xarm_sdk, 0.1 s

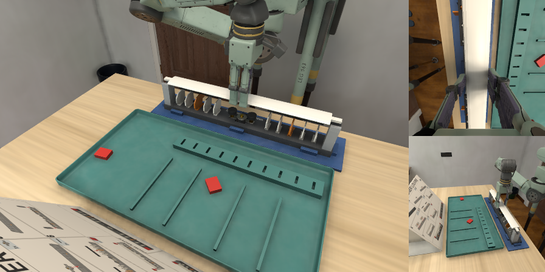R 506 86 118, 0 0 -100, 99 12 0, 43. Base. Camera 1009 312 468, -61 -42 -67, -55 83 -2
arm.set_servo_cartesian([505.9, 85.8, 117.6, -180.0, -0.1, 96.6])
arm.set_gripper_position(308)
base.move(0.0, 0.0, 0.0)

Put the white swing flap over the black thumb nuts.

arm.set_servo_cartesian([505.9, 85.8, 116.6, -180.1, -0.1, 96.6])
arm.set_gripper_position(257)
base.move(-0.1, 0.1, 0.0)
